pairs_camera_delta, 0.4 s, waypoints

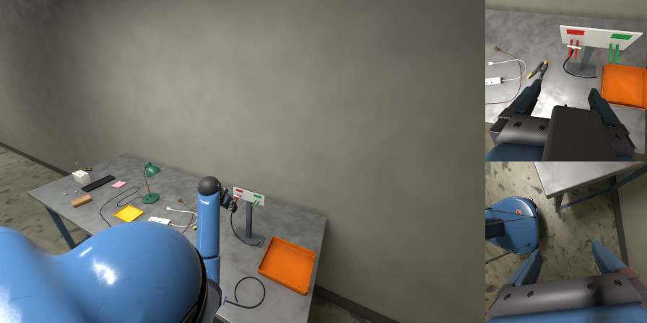R 303 602 530, -3 78 63, 59 -50 64, 94. L -80 189 854, 15 46 88, 88 35 -33, 94. Camera 1760, 0 -89 -46

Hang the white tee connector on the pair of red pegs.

done
